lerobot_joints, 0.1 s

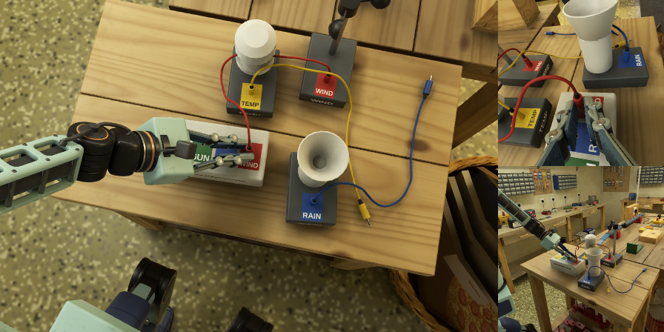R joints -84 42 -55 132 -45 26 131, 451 35 85, 49 -61 -62, -79 -62 -1, 12. Torso joints 312. Base. Camera 255 -83 1025, 19 10 -98, 46 -89 0
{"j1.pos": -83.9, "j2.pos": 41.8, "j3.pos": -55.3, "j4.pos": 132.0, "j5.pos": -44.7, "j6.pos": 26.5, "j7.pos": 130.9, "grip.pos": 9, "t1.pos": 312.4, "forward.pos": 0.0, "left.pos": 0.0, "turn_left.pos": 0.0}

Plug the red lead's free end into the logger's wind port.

{"j1.pos": -83.2, "j2.pos": 41.5, "j3.pos": -54.7, "j4.pos": 132.0, "j5.pos": -44.3, "j6.pos": 26.4, "j7.pos": 130.4, "grip.pos": 0, "t1.pos": 312.2, "forward.pos": -0.1, "left.pos": 0.0, "turn_left.pos": 0.0}
